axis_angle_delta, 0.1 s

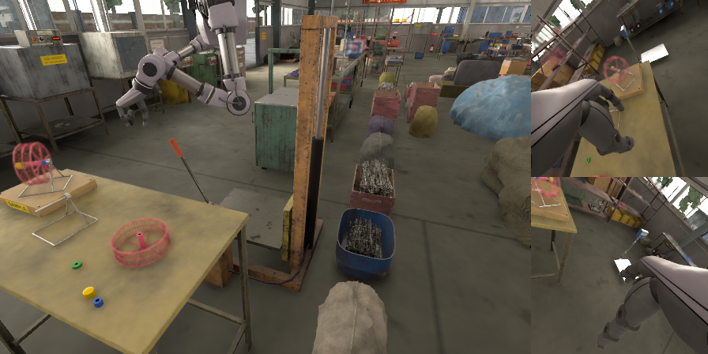R 377 -440 273, 0 0 -100, 100 0 0, 96, tips 15 -12 123, 26 105 124, 5 106 125, -16 106 122, -40 102 103. L 379 266 304, 0 0 -100, -97 25 0, 31, tips 15 -15 124, 23 -78 125, 5 -43 74, -11 -40 66, -27 -38 60. Base. Camera 204 1342 625, -25 -84 -49, -96 29 -1

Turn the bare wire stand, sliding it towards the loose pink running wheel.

right position: 0.0 0.0 0.0
left position: 0.0 0.0 0.0; gripper: 3.1; thumb: 0.0 0.0 0.0; index: 0.0 0.0 0.0; middle: 0.0 0.0 0.0; ring: 0.0 0.0 0.0; little: 0.0 0.0 0.0
base: 2.5 2.7 -0.8
